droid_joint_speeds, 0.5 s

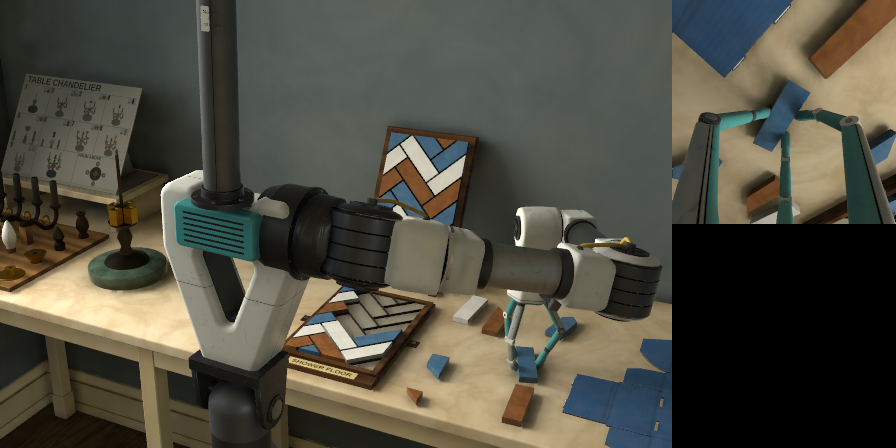R joints 71 61 -81 89 -100 81 99, 526 -329 14, 0 0 -100, -33 94 0, 38, tips 0 -30 199, 19 14 198, -19 14 198. Torso joints 391. Base. Camera -945 -665 916, 82 42 -38, 46 -89 0

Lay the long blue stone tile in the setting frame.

[0.12, 0.00, -0.04, 0.06, 0.05, 0.07, 0.04, 0.87, 0.000, 0.000, 0.000, 0.004, -0.004, -0.001, -0.006, -0.004, 0.000, -0.001, 0.000, 0.000, 0.000]
